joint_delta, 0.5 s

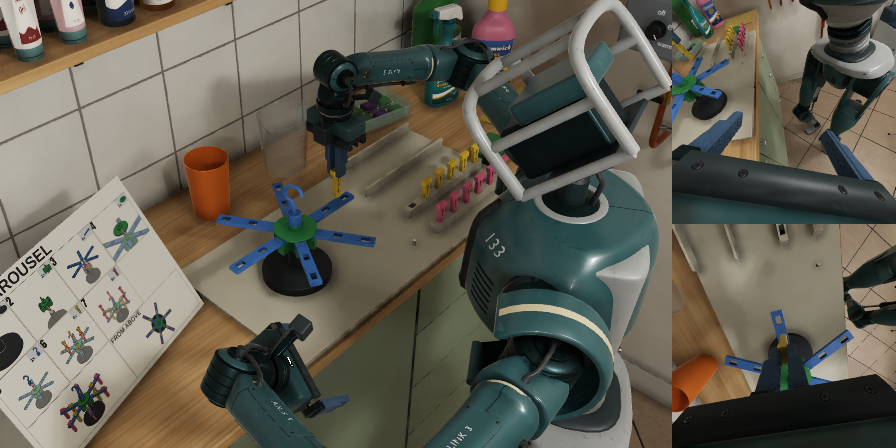R joints 101 60 -86 105 -81 102 166, 435 -289 212, -1 0 -100, -87 50 0, 11. L joints 104 66 -110 109 -33 73 -117, 348 173 185, -37 -71 -60, -65 66 -38, 110. Torso joints 448. Base. Camera 138 927 1091, 19 -75 -63, -97 -24 0

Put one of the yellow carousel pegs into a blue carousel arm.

R481460494475483476511490 L500500500500500500500500 B500500500
